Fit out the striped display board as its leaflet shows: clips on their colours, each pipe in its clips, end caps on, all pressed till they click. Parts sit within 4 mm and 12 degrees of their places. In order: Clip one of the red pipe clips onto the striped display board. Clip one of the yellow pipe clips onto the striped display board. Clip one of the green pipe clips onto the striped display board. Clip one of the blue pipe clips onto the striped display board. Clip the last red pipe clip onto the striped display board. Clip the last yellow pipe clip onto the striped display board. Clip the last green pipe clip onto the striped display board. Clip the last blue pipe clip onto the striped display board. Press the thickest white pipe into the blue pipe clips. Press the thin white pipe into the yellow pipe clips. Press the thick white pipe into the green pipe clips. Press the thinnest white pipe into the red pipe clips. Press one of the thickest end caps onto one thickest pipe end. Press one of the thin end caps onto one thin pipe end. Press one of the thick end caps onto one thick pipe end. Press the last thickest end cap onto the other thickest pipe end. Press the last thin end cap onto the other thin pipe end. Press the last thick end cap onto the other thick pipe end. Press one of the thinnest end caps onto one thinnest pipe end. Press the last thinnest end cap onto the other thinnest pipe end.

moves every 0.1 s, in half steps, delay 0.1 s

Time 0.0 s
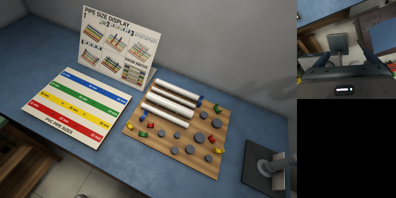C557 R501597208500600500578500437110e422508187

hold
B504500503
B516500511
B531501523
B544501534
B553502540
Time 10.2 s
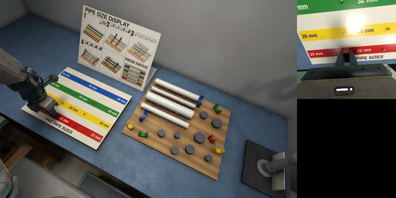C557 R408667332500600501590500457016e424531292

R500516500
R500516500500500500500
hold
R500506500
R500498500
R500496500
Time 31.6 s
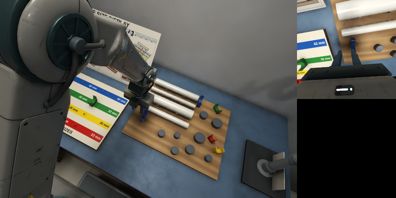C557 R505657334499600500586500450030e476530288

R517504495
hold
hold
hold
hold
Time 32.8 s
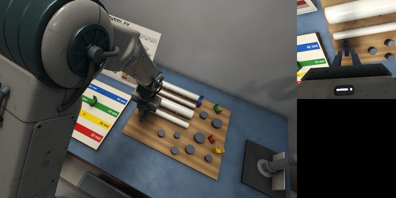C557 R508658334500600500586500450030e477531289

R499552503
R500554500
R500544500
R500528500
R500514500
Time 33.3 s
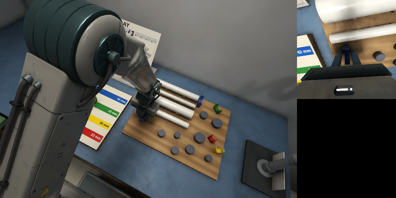C557 R508670334500600500586500450030e481537294

hold
hold
R502500499500500500471
hold
R500500500
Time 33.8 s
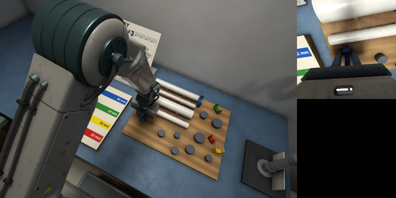C557 R508672334500600500586500450015e481539295

hold
R500494500
R498474501
R493454503
R472450516
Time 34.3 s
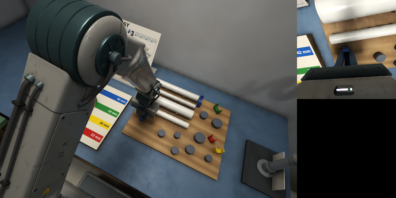C557 R507666334500600500586500450016e479535292

R450460531500498500500
R427480548500496500500
R411496556500496500500
R403504559498496501500
R402504562500496500500
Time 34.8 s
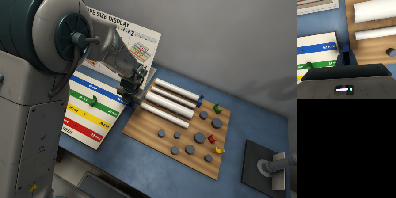C557 R488662346500600500588500452016e467534296

R402502562500494500500
R403502559
R407504558501496502500
R416504552501496502500
R437502541
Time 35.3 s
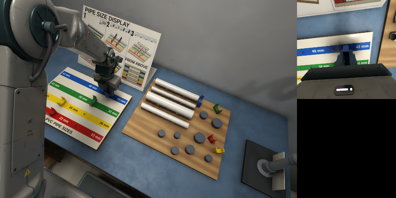C557 R465663361499600499589500455016e455538302

R458500528500498500500
R479500513
hold
R500500500
hold
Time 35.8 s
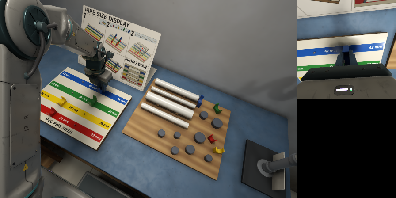C557 R457663366499600499590500456016e450541305

R500502500
R500508500
R500514500
R500516500
R502514499502500499500
R502514499
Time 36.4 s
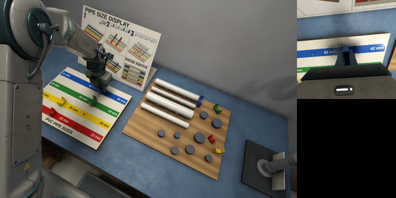C557 R457666366499600499590500456016e450542307

R500516500
R500518500
R500518500
R500520500
R500518500
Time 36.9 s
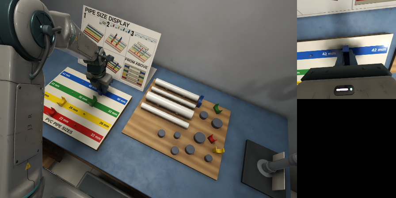C557 R457668366500600500590500456016e450544308

R500506500
R500496500
R500494500
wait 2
R500500500
hold
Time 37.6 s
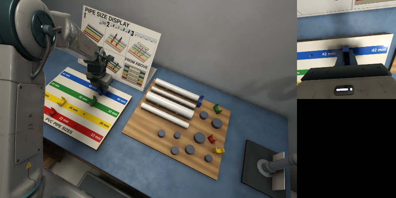C557 R457668366500600500590500456016e450543308

hold
hold
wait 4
R500500500500500500510
hold
hold
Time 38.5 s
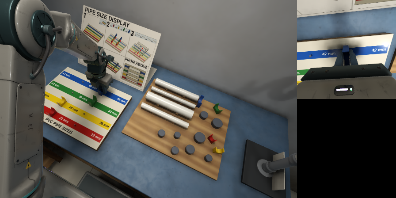C557 R457668366500600500590500456026e450543308

hold
R500494500
R500470500
R501442497
R505416496500498500500
R516408491500496500500
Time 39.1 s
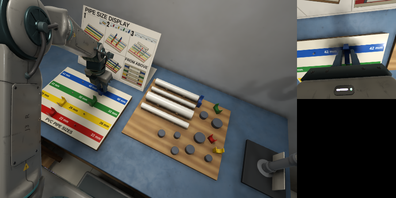C557 R457659366500600500590500456026e450537302

R543424482500492500500
R569452469498486501500
R587484460498482501500
R596502456500480500500
R602510453500480500500
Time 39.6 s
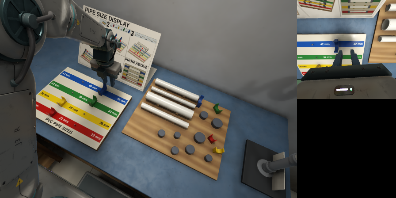C557 R470646360500600500594500465026e457530294

R603512455500480500500
R602512453499478498500
R600512454499478498500
R600510454500480500500
R602512453500480500500
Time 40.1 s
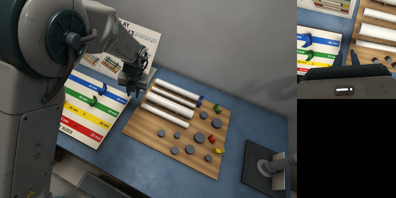C557 R500649346500600500599500487026e475530288

R602510453500480500500
R600510454500480500500
R600512454499480498500
R602512453499480498500
R600510454500480500500
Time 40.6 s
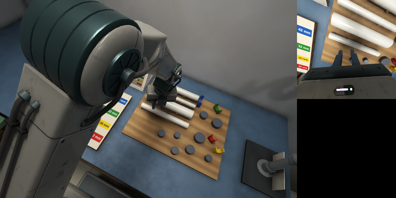C557 R528652334500600500600500506026e491534282

R600510454500478500500
R600512454500478500500
R602512453500480500500
R602510453500480500500
R600510454499480498500
